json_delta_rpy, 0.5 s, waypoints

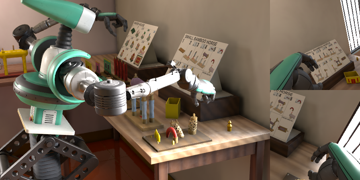R 553 -298 145, 21 39 -90, 97 2 24, 27, tips 15 26 124, 23 68 126, 6 68 125, -10 40 66, -21 39 60. L 432 286 363, 30 -47 -83, -87 22 -44, 39, tips 15 -20 124, 24 -74 125, 6 -74 125, -10 -41 66, -21 -39 60. Base. Camera -244 -1591 635, 36 89 -28, 93 -38 -3

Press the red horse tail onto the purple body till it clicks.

{"right": {"position": {"x": 5.7, "y": -12.1, "z": -4.5}, "rotation": {"roll": 2.3, "pitch": -0.7, "yaw": 0.1}, "thumb": {"thumb_x": 0.1, "thumb_y": -0.2, "thumb_z": 0.0}, "index": {"index_x": 0.1, "index_y": 0.3, "index_z": -0.3}, "middle": {"middle_x": 0.0, "middle_y": 0.0, "middle_z": 0.2}, "ring": {"ring_x": -0.1, "ring_y": 0.0, "ring_z": 0.0}, "little": {"little_x": 0.4, "little_y": -0.1, "little_z": -0.3}}, "left": {"position": {"x": 0.0, "y": 0.4, "z": -0.3}, "thumb": {"thumb_x": 0.0, "thumb_y": 0.1, "thumb_z": 0.0}, "index": {"index_x": 0.0, "index_y": -0.1, "index_z": 0.0}, "middle": {"middle_x": 0.0, "middle_y": 0.7, "middle_z": 0.0}, "ring": {"ring_x": 0.0, "ring_y": -0.1, "ring_z": -0.2}, "little": {"little_x": 0.3, "little_y": 0.0, "little_z": 0.0}}, "base": {"forward": -0.2, "left": -0.1, "turn_left": 0.0}}
